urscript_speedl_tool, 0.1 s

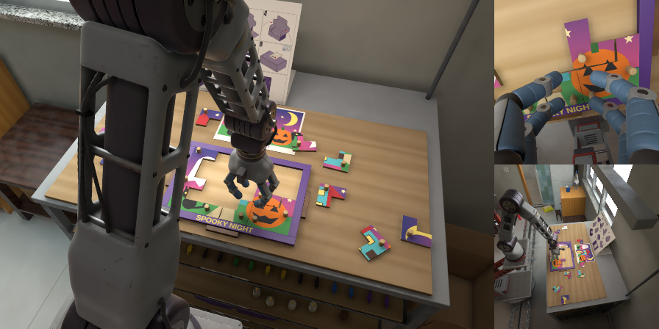R 5 714 489, 1 100 1, 89 0 -46, 32, tips 19 -24 147, 18 24 147, -18 24 147, -18 -23 146. Base. Camera 1677, -1 78 63, 100 1 0

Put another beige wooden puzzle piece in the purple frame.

speedl(in_tool([0.277, 0.147, -0.005, 0.06, 0.07, -2.02]), a=5)
rq_move(190)
set_thumb([0.000, 0.000, 0.000])
set_index([0.000, 0.000, 0.000])
set_middle([0.000, 0.000, 0.000])
set_ring([0.000, 0.000, 0.000])
set_base([0.000, 0.000, 0.00])
